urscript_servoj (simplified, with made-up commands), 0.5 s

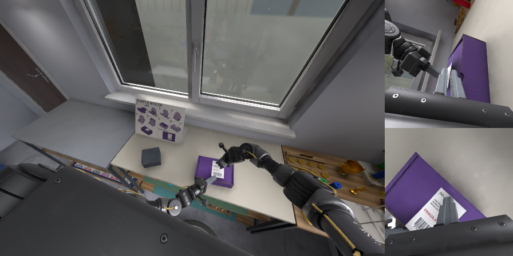R joints 52 6 -81 57 -48 -23 57, 550 12 88, 17 34 -93, 90 -44 0, 0. L joints 6 15 -69 70 33 17 -59, 437 12 93, 80 -59 -8, -12 -2 -99, 8. Torso joints 928. Base. Camera 121 28 863, 62 24 -74, 36 -93 0
right: servoj([0.9026, 0.0988, -1.4093, 0.9943, -0.8370, -0.4065, 0.9997])
right: rq_move(255)
left: servoj([0.0976, 0.2585, -1.2011, 1.2188, 0.5681, 0.2939, -1.0345])
left: rq_move(235)
set_torso([0.928])
set_base([0.000, 0.000, 0.0000])

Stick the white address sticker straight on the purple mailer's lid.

right: servoj([0.9113, 0.1144, -1.4192, 1.0417, -0.8537, -0.4184, 1.0398])
right: rq_move(254)
left: servoj([0.1995, 0.5312, -1.3148, 1.4430, 0.2973, 0.3215, -0.9190])
left: rq_move(138)
set_base([0.000, 0.000, -0.0005])
